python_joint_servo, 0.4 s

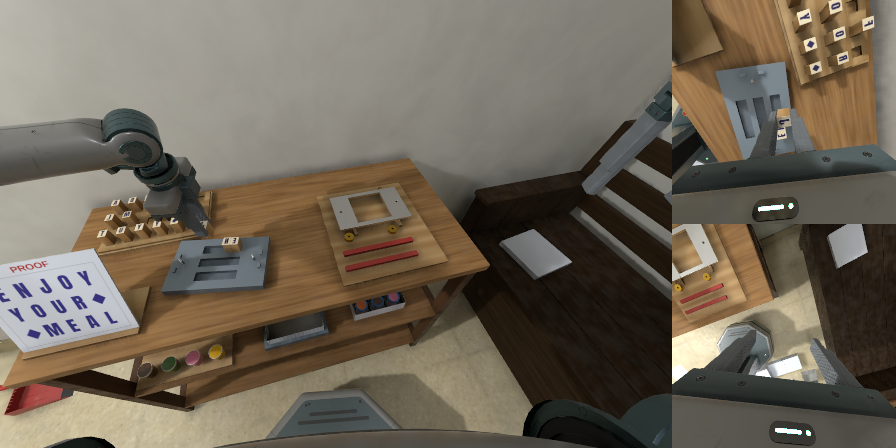R joints 122 82 -88 121 -67 116 -118, 387 -473 326, 0 0 -100, -30 -96 0, 102. L joints 98 56 -102 120 84 -80 -25, 548 294 108, 13 1 -99, 99 1 13, 23. Torso joints 659. Base. Camera 131 -6 581, 65 -4 -76, -6 -100 0
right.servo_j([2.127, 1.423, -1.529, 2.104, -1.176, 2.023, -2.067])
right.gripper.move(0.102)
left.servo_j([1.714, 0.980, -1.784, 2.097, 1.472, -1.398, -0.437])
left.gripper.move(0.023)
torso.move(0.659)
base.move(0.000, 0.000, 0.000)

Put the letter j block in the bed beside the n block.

right.servo_j([2.127, 1.423, -1.529, 2.105, -1.176, 2.022, -2.067])
left.servo_j([1.649, 0.970, -1.802, 2.127, 1.403, -1.356, -0.388])
left.gripper.move(0.015)
